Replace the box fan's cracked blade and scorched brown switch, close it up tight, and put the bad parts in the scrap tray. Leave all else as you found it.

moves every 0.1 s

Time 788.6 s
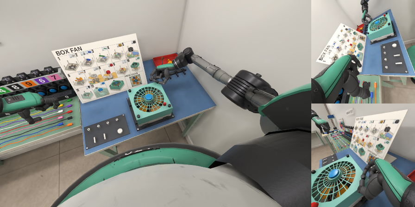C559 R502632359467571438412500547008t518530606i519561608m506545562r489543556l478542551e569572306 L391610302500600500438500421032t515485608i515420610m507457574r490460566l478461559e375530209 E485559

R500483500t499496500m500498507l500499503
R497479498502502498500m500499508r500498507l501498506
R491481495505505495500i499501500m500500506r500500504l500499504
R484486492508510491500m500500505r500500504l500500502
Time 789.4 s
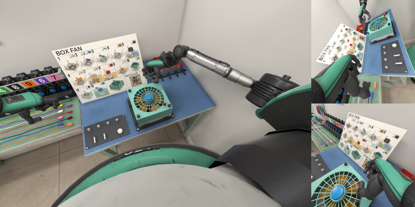C559 R490620355472589465427505569014t517526606i517568608m506543574r490541565l478540558e586569302 L391610302500600500438500421032t515485608i515420610m507457574r490460566l478461559e375530209 E485559

R473491487514516486500r500499501l501500501
R479492490513517487500
R489495494511519488500
R502497499508522490500
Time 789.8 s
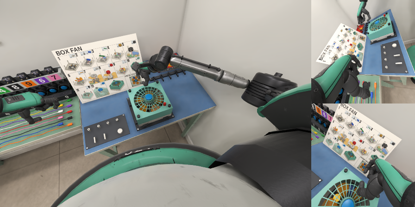C559 R482617351485598488448502585014t517526606i517568608m506543574r490540566l479539559e582570303 L391610302500600500438500421032t515485608i515420610m507457574r490460566l478461559e375530209 E485559

R513499502504525492500
R522501504502526494500
R527503506501526494500
R529504507500526494500
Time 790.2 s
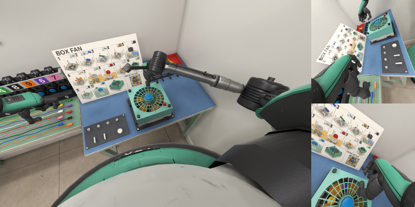C559 R490617353492600498483501598014t517526606i517568608m506543574r490540566l479539559e580573301 L391610302500600500438500421032t515485608i515420610m507457574r490460566l478461559e375530209 E485559

R528504506500526494500
R526504506500524495500e496502500
R521506505500520495500
R515510504500514496500
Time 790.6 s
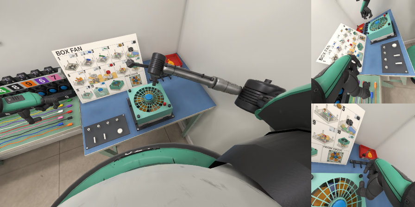C559 R500619356498600500517500598014t517526606i517568608m506543574r490540566l479539559e578574301 L391610302500600500438500421032t515485608i515420610m507457574r490460566l478461559e375530209 E485559

R508516501
R504515501
R501508500
hold
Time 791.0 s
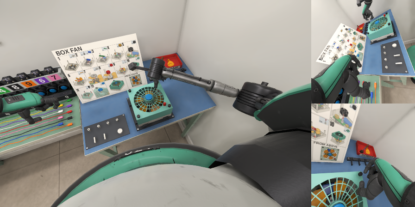C559 R503624356500600500523500597014t517526606i517568608m506543574r490540566l479539559e577575300 L391610302500600500438500421032t515485608i515420610m507457574r490460566l478461559e375530209 E485559

hold
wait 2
R500504500t500502499i500498499
R500508500t501505499i501496499m500500498r500500498l500500499
R500508500t500502500i500498500m500501500r501500500l500499500
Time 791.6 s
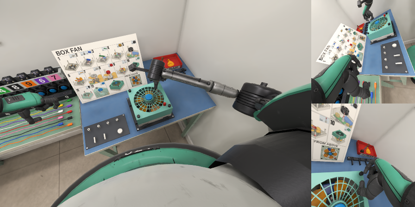C559 R502626356500600500523500597011t517528606i517566607m506543573r490540566l479539559e577576299 L391610302500600500438500421032t515485608i515420610m507457574r490460566l478461559e375530209 E485559

R500507500t500499501i500501501m500500501r500500501
R500508499r500500501
R500509499i500501500
R501512499
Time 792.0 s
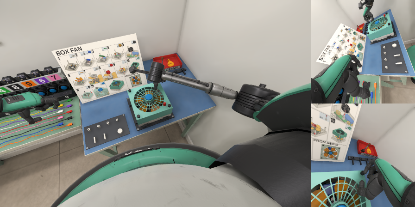C559 R502628357500600501523499597012t517527607i518566606m506543574r490540566l478539559e577577299 L391610302500600500438500421032t515485608i515420610m507457574r490460566l478461559e375530209 E485559

R501515499
R501517498i499501503
R501519497
R501518496i499502506
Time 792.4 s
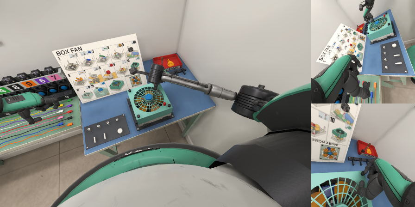C559 R502630358499600503523497597012t517527607i518565603m506543574r490540566l478539559e576577299 L391610303500600500438500421032t515485608i515420610m507457574r490460566l478461559e375530209 E485559

R501517495
Ri498504507
Ri498505508
Ri498505509
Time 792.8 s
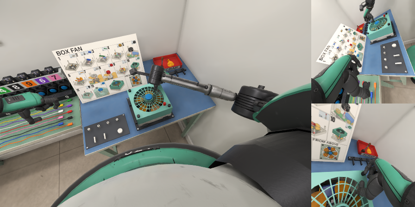C559 R502631358499600503523497597012t517527607i518564605m506543574r490540566l478539559e577578299 L391610303500600500438500421032t515485608i515420610m507457574r490460566l478461559e375530209 E485559

Ri498506509
R501516497496500499500
Ri498507508
R502514497t500498500i498511508
R502505496t499492501i496518507
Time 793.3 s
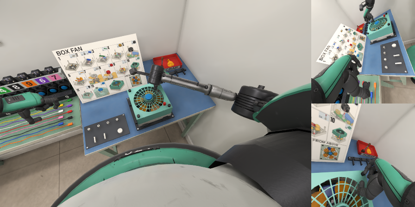C559 R502630358499600503523497597012t517527607i518565606m506543574r490540566l478539559e577578299 L391610303500600500438500421032t515485608i515420610m507457574r490460566l478461559e375530210 E485559

R502493497t498487502i495527507e502495504
R503482500t497485508i496533510e503492507
R504473502i498525506e503491507
R508469503499504500500t499495505i501498502e503492506
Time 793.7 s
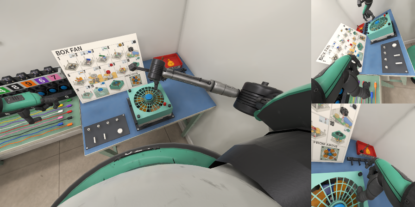C559 R503623356500600500523500597045t514511614i513598617m506543574r490540566l478539559e578575300 L391609302500600500438500421032t515485608i515420610m507457574r490460566l478461559e375530208 E485559

R514468506500509500500i502487499e504491506
R521469509500513500500t501500501i501488499
R525469512499514500500t501500500
R523475511499513500500i500498500
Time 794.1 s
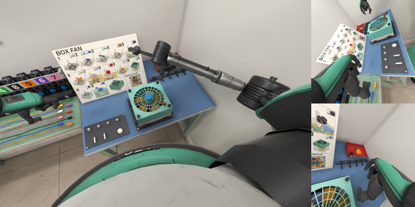C559 R511610360499600500539500592040t515510616i515585617m506543574r490540566l478539559e580571302 L391609302500600500438500421032t515485608i515420610m507457574r490460566l478461559e375530209 E485559

R518482508500510500500
R510490504
hold
R500500500
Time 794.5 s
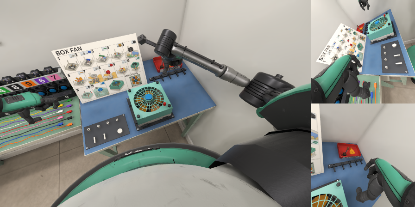C559 R516605362499600500547500588039t515510615i515585617m506543574r490540566l478539559e581570303 L391609302500600500438500421032t515485608i515420610m507457574r490460566l478461559e375530209 E485559

hold
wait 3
R500500500500501500500
hold
hold
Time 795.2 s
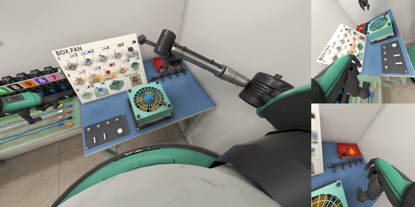C559 R516605362500600500548500588039t515510615i515585617m506543574r490540566l478539559e581570303 L391609302500600500438500421032t515485608i515420610m507457574r490460566l478461559e375530209 E485559

hold
hold
hold
hold
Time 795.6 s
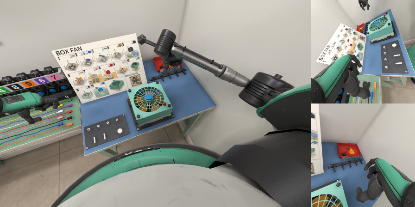C559 R516605362500600500548500588039t515510615i515585617m506543574r490540566l478539559e581570303 L391609302500600500438500421032t515485608i515420610m507457574r490460566l478461559e375530208 E485559

hold
hold
hold
hold
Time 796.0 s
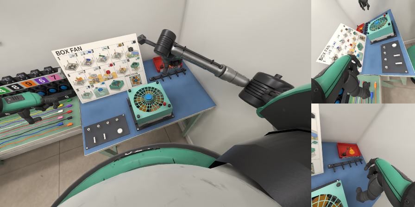C559 R516605362500600500548500588039t515510615i515585617m506543574r490540566l478539559e581570303 L391609302500600500438500421032t515485608i515420610m507457574r490460566l478461559e375530209 E485559

done
